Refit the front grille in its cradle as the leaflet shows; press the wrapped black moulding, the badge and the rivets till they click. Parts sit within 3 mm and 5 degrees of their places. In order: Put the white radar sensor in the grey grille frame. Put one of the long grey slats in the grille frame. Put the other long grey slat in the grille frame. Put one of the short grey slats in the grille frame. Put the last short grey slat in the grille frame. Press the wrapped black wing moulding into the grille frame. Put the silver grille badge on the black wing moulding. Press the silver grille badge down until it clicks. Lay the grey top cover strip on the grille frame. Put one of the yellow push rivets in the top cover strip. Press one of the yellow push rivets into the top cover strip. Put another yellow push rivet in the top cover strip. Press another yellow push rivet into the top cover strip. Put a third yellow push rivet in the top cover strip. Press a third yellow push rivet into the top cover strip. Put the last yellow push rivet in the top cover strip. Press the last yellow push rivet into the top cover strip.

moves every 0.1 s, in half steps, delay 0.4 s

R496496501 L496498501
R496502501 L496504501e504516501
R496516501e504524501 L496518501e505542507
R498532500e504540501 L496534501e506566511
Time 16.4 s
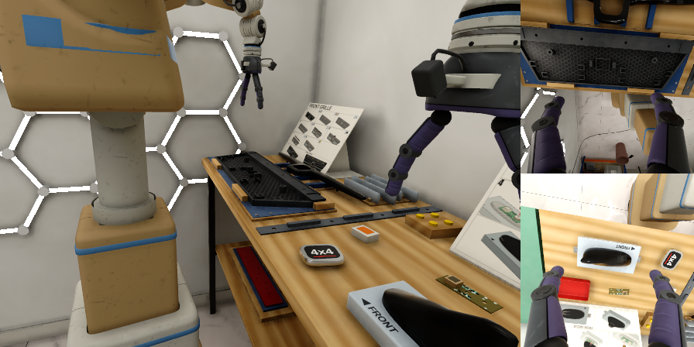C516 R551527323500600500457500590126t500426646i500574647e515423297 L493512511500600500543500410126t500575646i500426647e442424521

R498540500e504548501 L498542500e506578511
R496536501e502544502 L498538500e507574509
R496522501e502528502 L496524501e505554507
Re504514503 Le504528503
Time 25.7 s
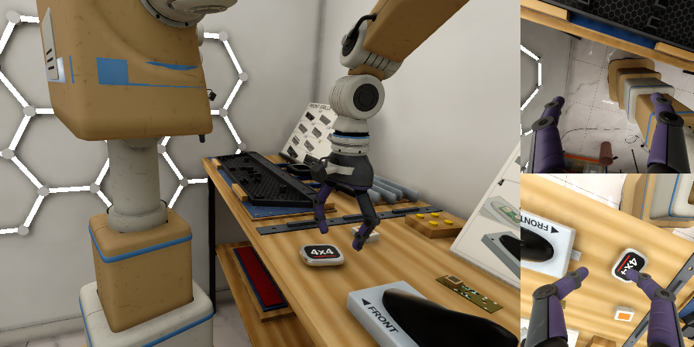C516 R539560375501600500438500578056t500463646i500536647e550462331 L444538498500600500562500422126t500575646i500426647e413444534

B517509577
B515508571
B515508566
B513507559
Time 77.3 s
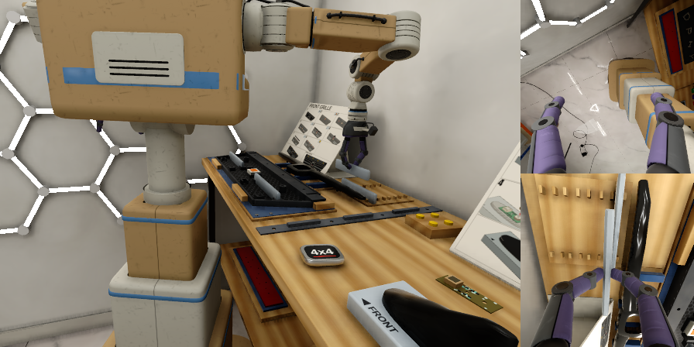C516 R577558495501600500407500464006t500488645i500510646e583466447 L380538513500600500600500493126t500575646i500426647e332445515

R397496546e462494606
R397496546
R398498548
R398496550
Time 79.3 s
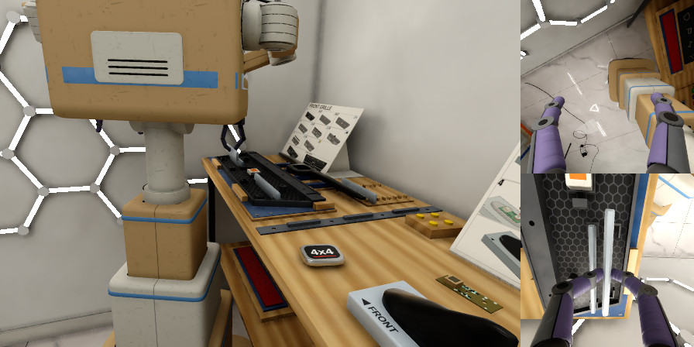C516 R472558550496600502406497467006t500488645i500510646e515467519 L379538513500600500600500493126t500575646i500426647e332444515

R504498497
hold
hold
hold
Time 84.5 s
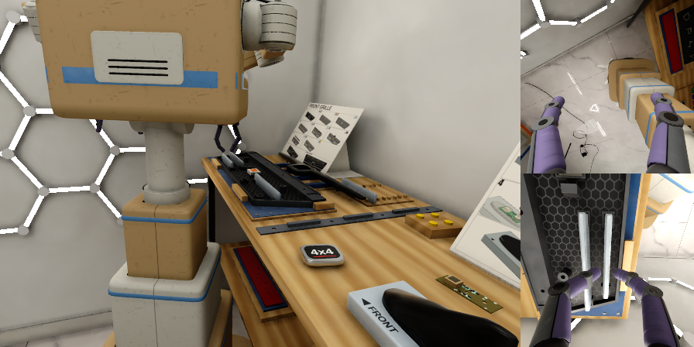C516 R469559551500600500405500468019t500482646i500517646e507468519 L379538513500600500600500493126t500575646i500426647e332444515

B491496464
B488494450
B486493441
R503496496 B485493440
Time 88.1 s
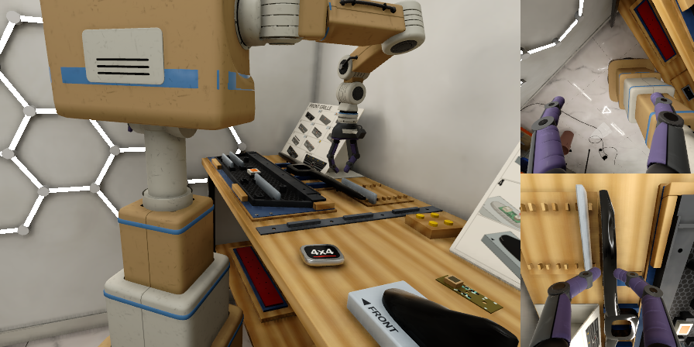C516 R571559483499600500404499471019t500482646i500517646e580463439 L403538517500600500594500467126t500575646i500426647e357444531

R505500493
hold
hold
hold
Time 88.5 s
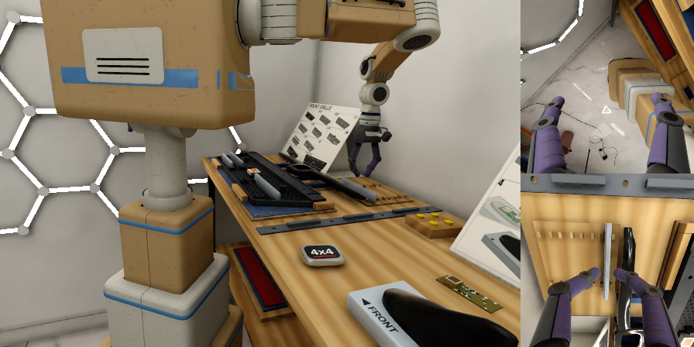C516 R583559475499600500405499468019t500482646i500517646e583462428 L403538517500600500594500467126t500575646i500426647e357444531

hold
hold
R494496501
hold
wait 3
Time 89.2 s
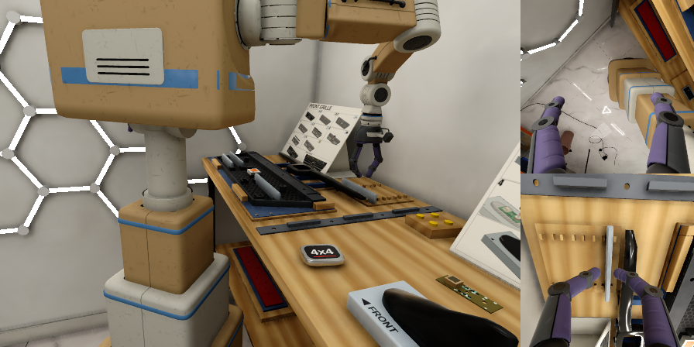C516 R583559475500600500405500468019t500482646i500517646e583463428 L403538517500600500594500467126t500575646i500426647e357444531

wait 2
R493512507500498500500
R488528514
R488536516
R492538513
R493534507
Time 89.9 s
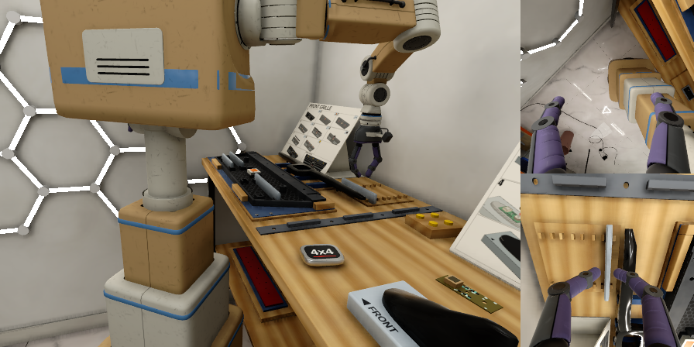C516 R583559475500600500405500468019t500482646i500517646e583463428 L403538517500600500594500467126t500575646i500426647e357444531

R496528501
R498514498
R498502498500500498500
hold
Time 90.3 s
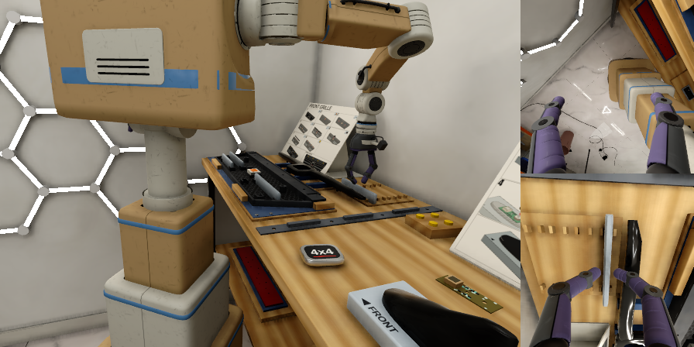C516 R581568478500600500405500467019t500482646i500517646e581467435 L403538517500600500594500467126t500575646i500426647e357444531

hold
Rt500505500i500496500
hold
Rt500505500i500496500
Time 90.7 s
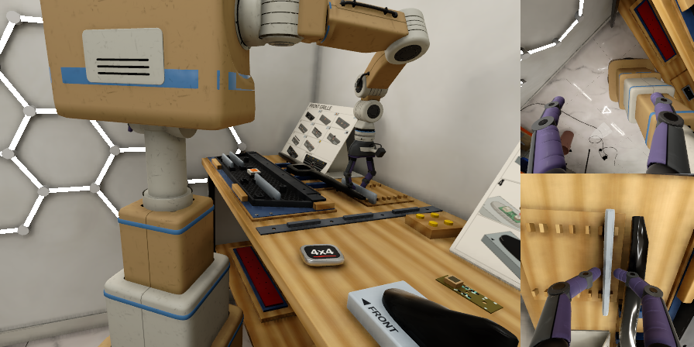C516 R581571478500600500406500467019t500482646i500517646e581468435 L403538517500600500594500467126t500575646i500426647e357444531

Rt500505500i500496500
Rt500503500i500496500
Rt500504498i500493498
Rt500512494i500482491
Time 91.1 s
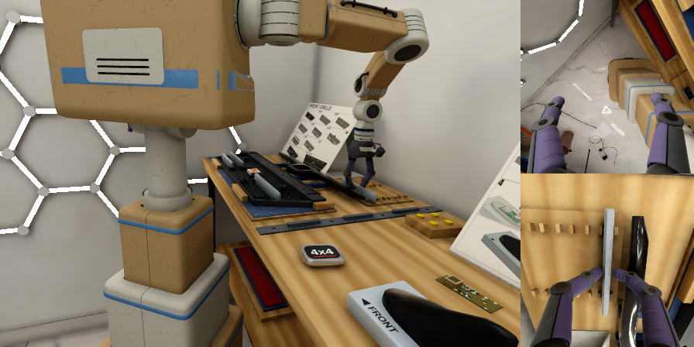C516 R581571479500600500406500467013t500486646i500515646e581468436 L403538517500600500594500467126t500575646i500426647e357444531

Rt500519489i500472484
Rt500520489i500471483
Rt500520490i500471484
hold
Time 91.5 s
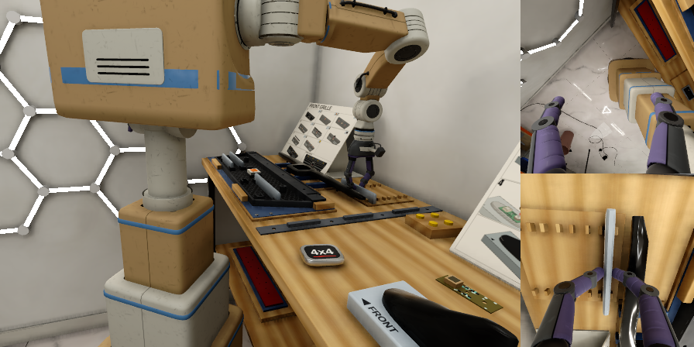C516 R581571479500600500406500467009t500488647i500513647e581468435 L403538517500600500594500467126t500575646i500426647e357444531

hold
R498474498
R496450499
R479436497
R459436495500500502500
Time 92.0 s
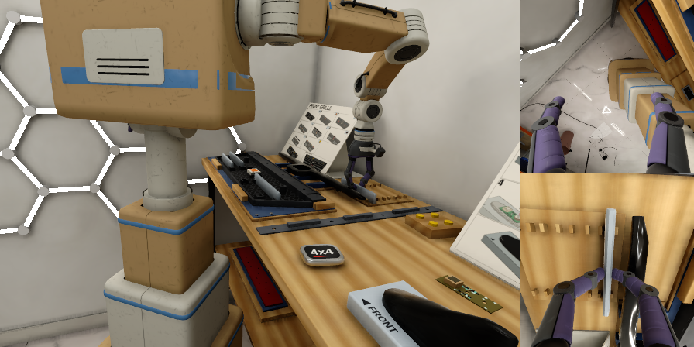C516 R581571479500600500406500467006t500489645i500512646e581468435 L403538517500600500594500467126t500575646i500426647e357444531

R429458495
R404482495500500502500e494490519
R390494493
R388496493500500502500
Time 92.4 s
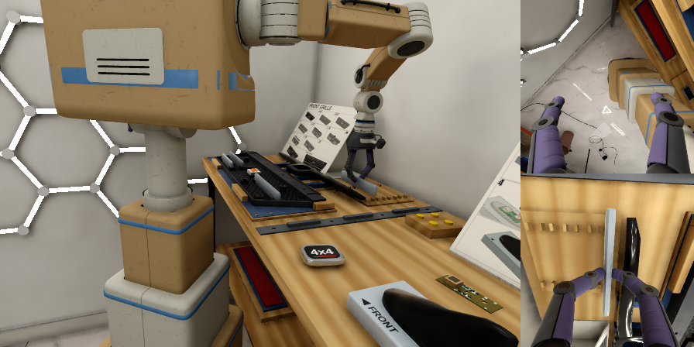C516 R579561478500600500406500467006t500489645i500512646e582463432 L403538517500600500594500467126t500575646i500426647e357444531

R388498493501500504500
R390498493
R390498493501500504500e471504572
R390498495e465502581
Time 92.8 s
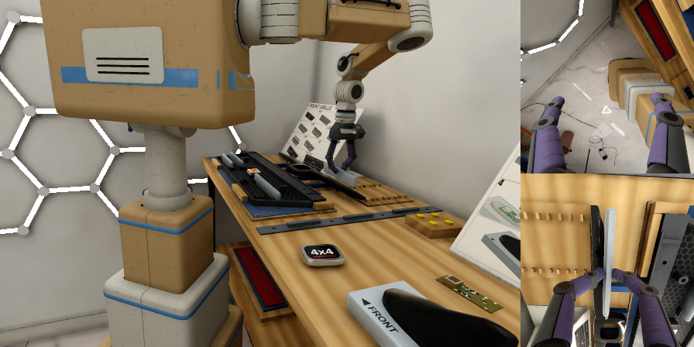C516 R562558478500600501405500467006t500489645i500512646e581462435 L403538517500600500594500467126t500575646i500426647e357444531

R390498493503500504500e451504585
R392498492e445510586
R392496492e429514590
R390496493501500504500e419510588
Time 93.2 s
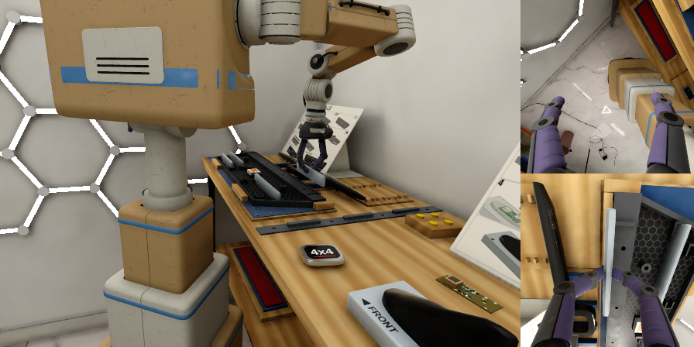C516 R536558477498600501406499467006t500489645i500512646e575463452 L403538517500600500594500467126t500575646i500426647e357444531

R392498492
R404504493
R434518493
R469528494
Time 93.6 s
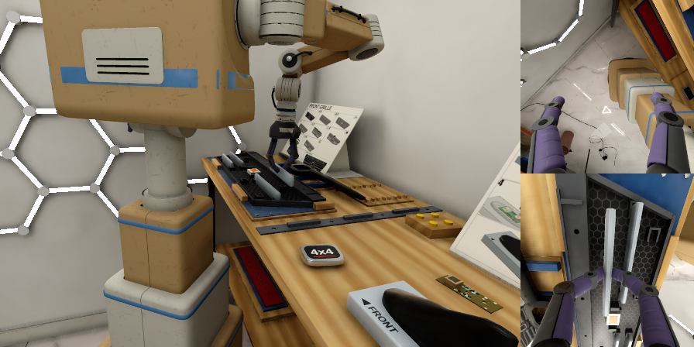C516 R516558476497600502406498467006t500489645i500512646e565465466 L403538517500600500594500467126t500575646i500426647e357444531

R494522497
R502510498
R502502498502500502500
hold
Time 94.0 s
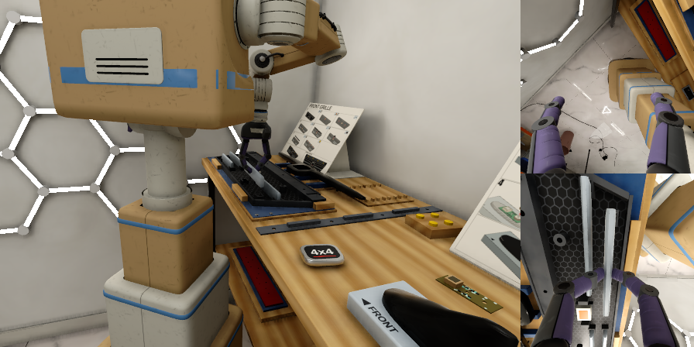C516 R497560475496600502406497467006t500489645i500512646e547469481 L402538517500600500594500467126t500575646i500426647e357444531

hold
hold
hold
hold
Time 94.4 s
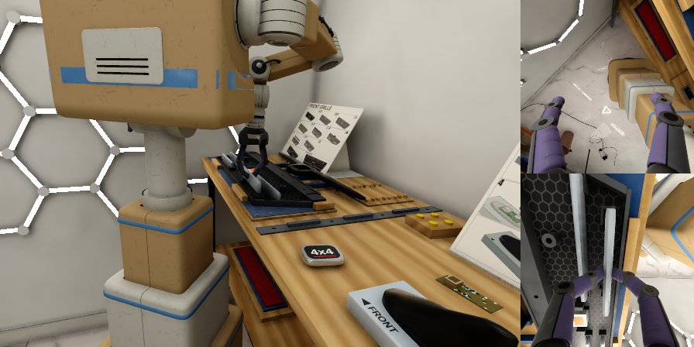C516 R496563475495600503406497467006t500489645i500512646e546472481 L403538517500600500594500467126t500575646i500426647e357444531

R504498497
hold
hold
hold
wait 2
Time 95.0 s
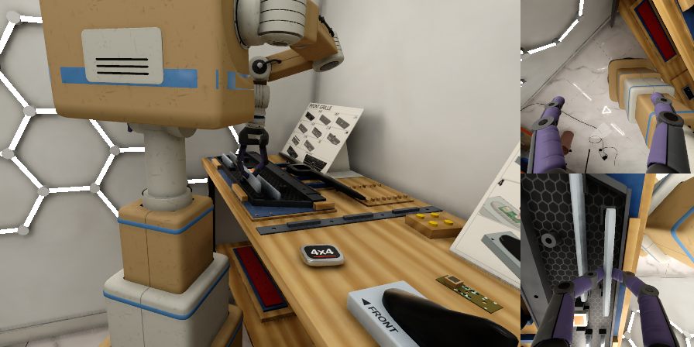C516 R496563475495600503406496467006t500489645i500512646e546472481 L402538517500600500594500467126t500575646i500426647e357444531

hold
R502504498
R502508498500502500500
R502508498
R499506496
R501506494
R501506492
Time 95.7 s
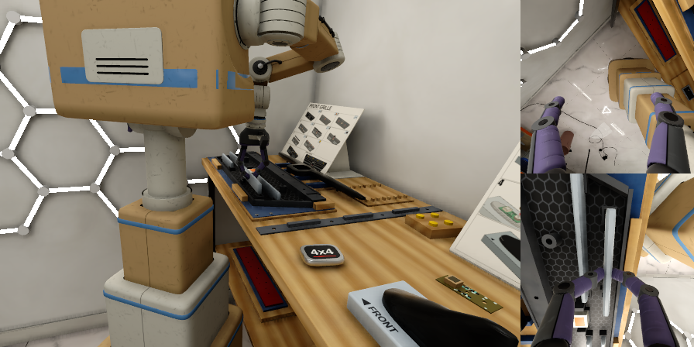C516 R496565475495600503406496467006t500489645i500512646e547473480 L402538517500600500594500467126t500575646i500426647e357444531

R503504492
R503504494
R501506496
R500510498496500499500
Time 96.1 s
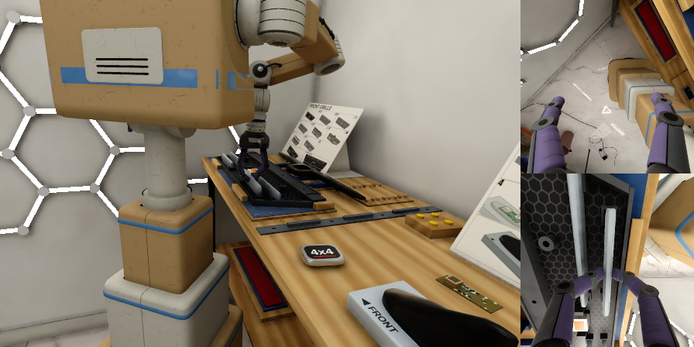C516 R496566474495600503405496468006t500489645i500512646e547475480 L402538517500600500594500467126t500575646i500426647e357444531

R500510498494500497500
R500508500494500499500
R500504498
hold
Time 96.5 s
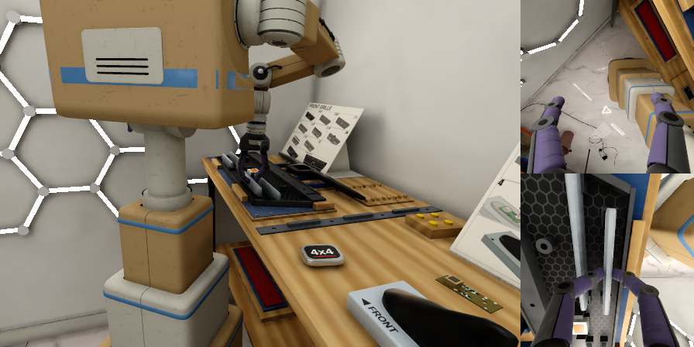C516 R497568474495600503405496468006t500489645i500512646e547476480 L402538517500600500594500467126t500575646i500426647e357444531

hold
Rt500510496i500484493
Rt500499500i500499500
Rt500498500i500502500
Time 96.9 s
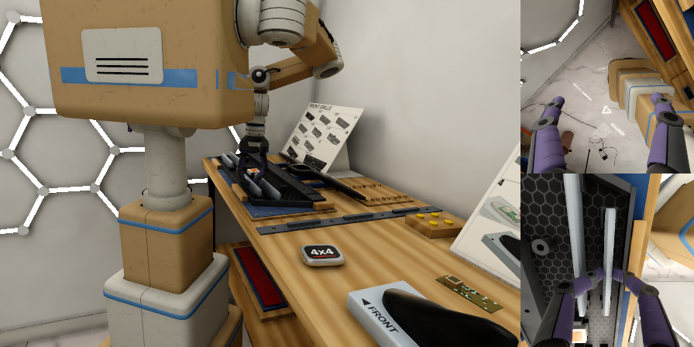C516 R496569474496600499405496468006t500489645i500512646e546477480 L402538517500600500594500467126t500575646i500426647e357444531

Rt500496500i500504500
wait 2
Rt500498500
Rt500498500i500501500
hold
Rt500499500i500501500
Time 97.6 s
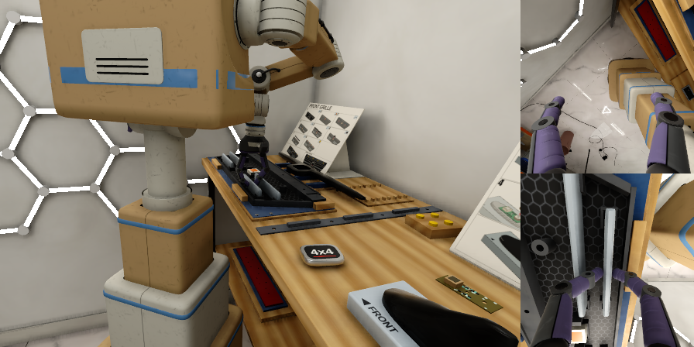C516 R496570474496600499405496468015t500485646i500516646e546477480 L402538517500600500594500467126t500575646i500426647e357444531

hold
Rt500499500
hold
R500486498t500487500i500513500
R502464498t500476500i500525500
R514450512500512498500t500467500i500534500
R531450536500532498500t500464500i500538500
R550464558498550498500t500464499i500536500
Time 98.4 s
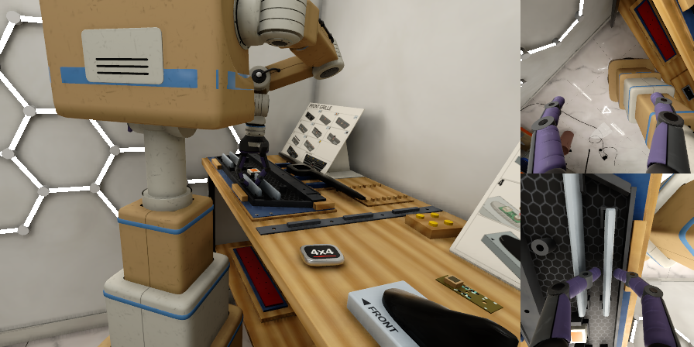C516 R496569474496600499405496468019t500482646i500517646e546477480 L402538517500600500594500467126t500575646i500426647e357444531

R564482574498562498500t500477499
R571494579500568498500e537486473
R571498581500570498500t500498500e526488480
R569498579500570498500
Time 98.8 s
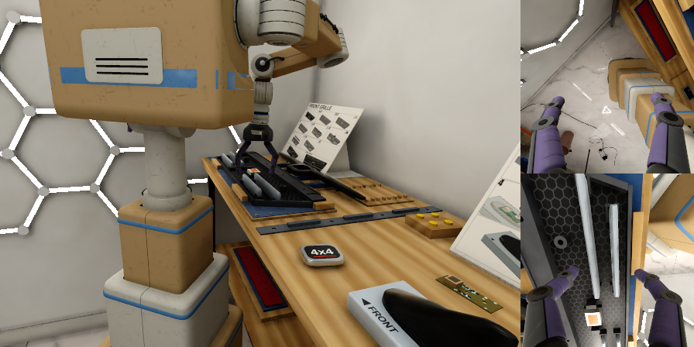C516 R501560479497600500402497482097t500442647i500556647e549470479 L402538517500600500594500467126t500575646i500426647e357444531

R569498581502570498500
R571496581502570498500
R569498579500568498500
R567498580500568498500
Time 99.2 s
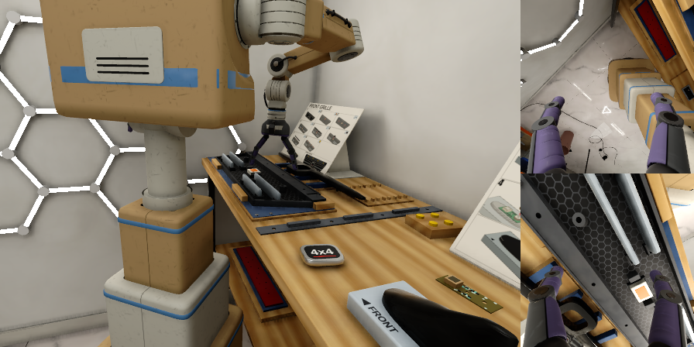C516 R517559499498600499407498538126t500425646i500574647e558465473 L403538517500600500594500467126t500575646i500426647e357444531

R565498578501566496500
R555500563501556496500
R540502545502540498500
R524504527502524498500
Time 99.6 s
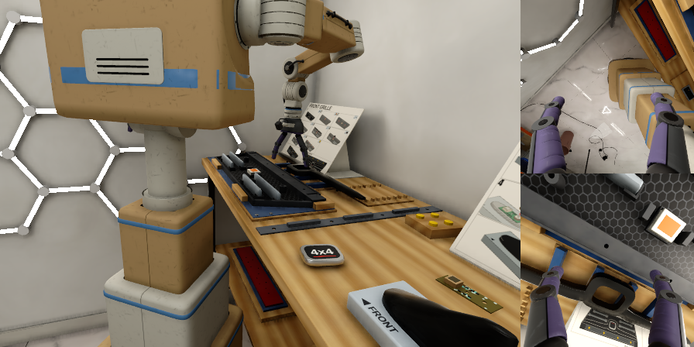C516 R531559514498600499433500574126t500425646i500574647e558466473 L403538517500600500594500467126t500575646i500426647e357444531

R510504511502510498500
R500502500
hold
R499498496
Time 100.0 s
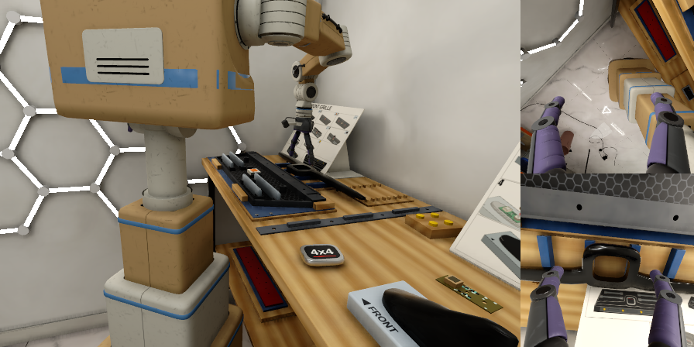C516 R542560527499600499464501593126t500425646i500574647e551468478 L402538517500600500594500467126t500575646i500426647e357444531

hold
hold
hold
hold
R499496494
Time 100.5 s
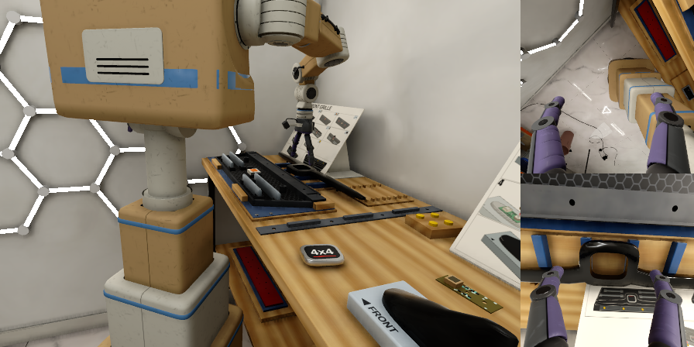C516 R542561528500600500466500594126t500425646i500574647e550469479 L402538517500600500594500467126t500575646i500426647e357444531

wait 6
R498520500500502500500
R496544503
R496550501500502500500
R498540498
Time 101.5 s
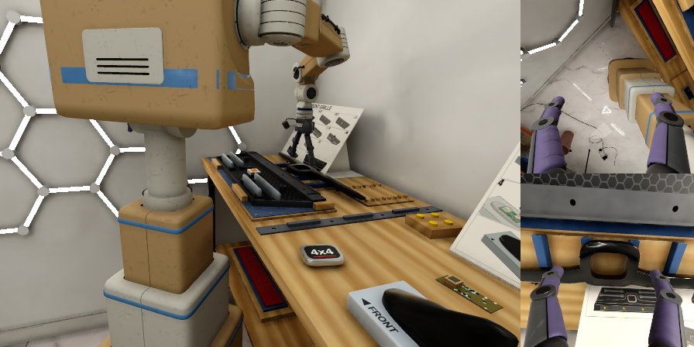C516 R542561528500600500466500594126t500425646i500574647e550469479 L402538517500600500594500467126t500575646i500426647e357444531

R499520496
hold
R499498496
hold
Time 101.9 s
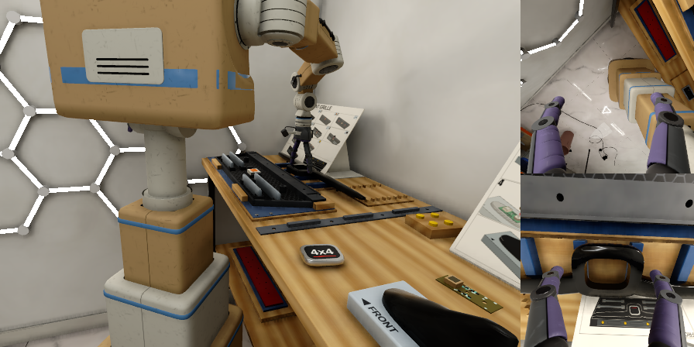C516 R542569528500600499467501595126t500425646i500574647e546474480 L402538517500600500594500467126t500575646i500426647e357444531

Rt500506500i500495500
hold
Rt500505500
Rt500504500i500496500
Ri500496500
